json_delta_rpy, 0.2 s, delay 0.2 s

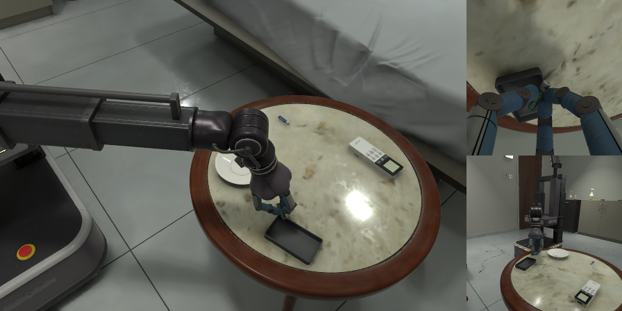R 650 579 482, 25 24 -94, 40 85 33, 5, tips 0 -16 147, 7 4 147, -6 4 147. Camera 901 212 1151, -50 43 -75, 65 76 1

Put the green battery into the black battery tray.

{"arm": {"position": {"x": 10.3, "y": -3.1, "z": -0.6}, "rotation": {"roll": 0.0, "pitch": 0.7, "yaw": -1.7}, "grip": 0.00}}
